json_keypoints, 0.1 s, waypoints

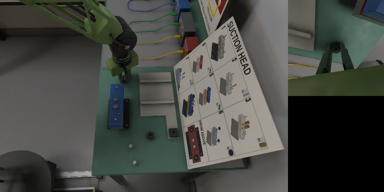R 794 173 3, 0 0 -100, -97 -26 0, 24. Base. Camera 726 -272 674, 16 45 -88, 95 -30 2
{"arm": {"points": [793.5, 173.1, 123.2, 815.5, 178.6, 3.3, 772.7, 167.3, 3.1]}, "base": [0.0, 0.0, 0.000]}

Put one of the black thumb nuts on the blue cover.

{"arm": {"points": [790.8, 163.7, 173.2, 799.6, 168.8, 53.2, 782.7, 158.0, 53.2]}, "base": [0.6, -0.1, 0.000]}
